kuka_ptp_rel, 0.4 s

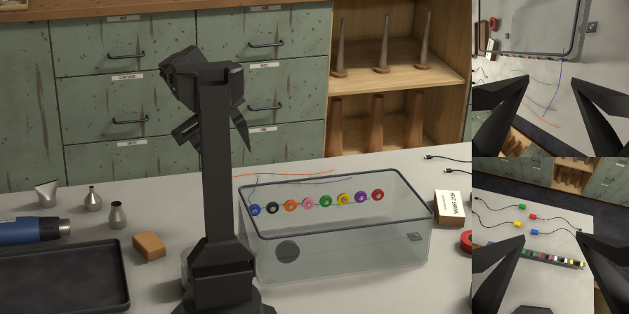R joints -6 -54 146 8 43 158, 297 -476 200, 72 2 -69, 16 -98 15, 66. L joints 3 9 100 30 90 -6, 386 349 150, -31 -48 -82, -1 87 -50, 54. Camera -869 737 861, 84 -26 -48, -30 -95 0

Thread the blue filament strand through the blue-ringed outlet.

L: PTP_REL {A1 -0.40, A2 -0.74, A3 -3.84, A4 -0.01, A5 4.06, A6 1.57}
L: GRIP(66.0)
